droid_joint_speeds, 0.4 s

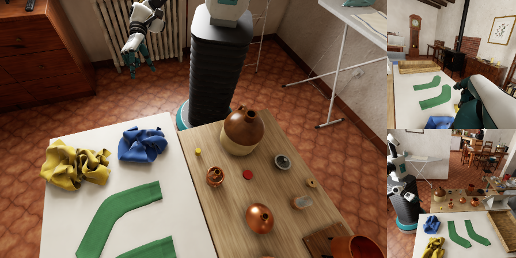R joints -5 47 136 19 -56 66, 473 -287 329, 50 37 -78, 86 -35 38, 72, tips 15 -12 123, 15 106 124, 6 44 74, -10 40 66, -21 39 60. Torso joints 372. Base. Camera 981 -44 794, -53 -3 -85, -14 99 5

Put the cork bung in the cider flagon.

[-0.01, 0.02, -0.01, 0.00, 0.03, 0.02, 0.25, 0.000, 0.000, 0.000, 0.000, 0.000, 0.000, 0.000, 0.000, 0.000, 0.000, 0.000, 0.000, 0.000, 0.000, 0.000, 0.000, -0.023, 0.301, 0.004]
